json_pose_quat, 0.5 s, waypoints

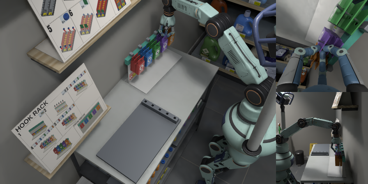R 611 -241 1069, 1 2 -100, 98 -18 1, 7, tips 0 -13 146, 9 6 146, -8 7 146. Base. Camera 97 997 2184, 31 -53 -79, -87 -50 0
{"arm": {"position": [0.611, -0.241, 1.069], "rotation": [0.005, -0.769, -0.640, -0.010], "gripper": 0.007, "thumb": [0.000, -0.013, 0.146], "index": [0.009, 0.006, 0.146], "middle": [-0.008, 0.007, 0.146]}, "base": [0.000, 0.000, 0.000]}

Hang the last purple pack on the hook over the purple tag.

{"arm": {"position": [0.594, -0.238, 1.112], "gripper": 0.043, "thumb": [0.000, -0.032, 0.146], "index": [0.027, 0.016, 0.146], "middle": [-0.027, 0.016, 0.146]}}
